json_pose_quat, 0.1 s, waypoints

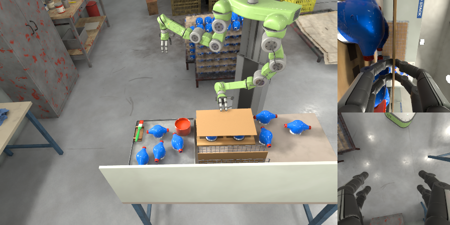R 261 -650 284, 0 0 -100, 84 55 0, 111, tips 19 -64 146, 18 64 147, -18 64 147, -18 -64 147. L 409 117 132, 70 71 -2, 1 1 100, 0, tips 18 6 146, 18 -7 146, -18 -7 146, -18 6 146. Base. Camera 1358 822 1396, -38 -57 -73, -74 66 -12
{"right": {"position": [0.261, -0.650, 0.284], "rotation": [0.000, -0.475, -0.880, 0.000], "gripper": 0.111, "thumb": [0.019, -0.064, 0.146], "index": [0.018, 0.064, 0.147], "middle": [-0.018, 0.064, 0.147], "ring": [-0.018, -0.064, 0.147]}, "left": {"position": [0.409, 0.117, 0.132], "rotation": [0.266, 0.272, 0.661, 0.647], "gripper": 0.000, "thumb": [0.018, 0.006, 0.146], "index": [0.018, -0.007, 0.146], "middle": [-0.018, -0.007, 0.146], "ring": [-0.018, 0.006, 0.146]}, "base": [0.000, 0.000, 0.000]}

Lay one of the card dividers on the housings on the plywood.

{"right": {"position": [0.262, -0.650, 0.284], "rotation": [-0.002, -0.475, -0.880, 0.003], "gripper": 0.112, "ring": [-0.018, -0.063, 0.147]}, "left": {"position": [0.408, 0.116, 0.114], "rotation": [0.264, 0.273, 0.665, 0.644], "thumb": [0.018, -0.026, 0.123], "index": [0.018, 0.038, 0.109], "middle": [-0.018, 0.036, 0.111], "ring": [-0.018, -0.037, 0.110]}}
